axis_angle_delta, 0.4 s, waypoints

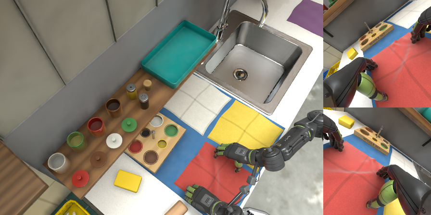R 436 -108 16, 5 10 -99, 100 -1 5, 86, tips 15 -4 125, 21 97 125, 5 98 126, -13 97 122, -27 96 106. L 440 71 16, 3 -9 -100, -100 2 -3, 85, tips 15 3 125, 21 -97 125, 4 -97 125, -13 -98 122, -27 -96 106. Base. Camera 471 293 1038, 29 -38 -88, -79 -61 0

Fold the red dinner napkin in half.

right position: 0.0 0.0 -0.6; rotation: -0.99 -0.14 -0.10 0.5; gripper: 8.6; thumb: 0.0 0.1 0.0; index: 0.0 0.0 0.0; middle: 0.0 0.0 0.0; ring: 0.0 -0.2 0.0; little: 0.0 0.0 0.0
left position: 0.0 0.0 -0.4; rotation: 0.81 -0.42 0.42 0.4; gripper: 8.5; thumb: 0.0 0.0 0.0; index: 0.0 0.0 0.0; middle: 0.0 0.0 0.0; ring: 0.0 0.0 0.0; little: 0.0 -0.2 0.0
base: 0.0 0.0 0.0
